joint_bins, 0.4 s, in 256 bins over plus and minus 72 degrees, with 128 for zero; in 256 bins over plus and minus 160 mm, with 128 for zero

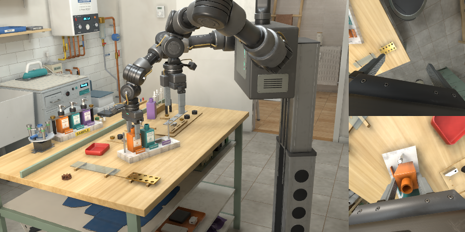R joints 91 -3 -126 59 -58 18 -61, 609 -65 102, 0 0 -100, 62 -78 0, 50. L joints 130 43 -120 129 -71 21 -165, 420 291 335, 0 0 -100, -39 92 0, 110. Torso joints 863. Base. Camera 430 1583 709, -1 -95 -30, -100 2 -3

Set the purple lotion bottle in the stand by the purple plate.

129 128 129 129 127 128 129 151 128 128 128 128 128 128 128 255 128 128 128 128
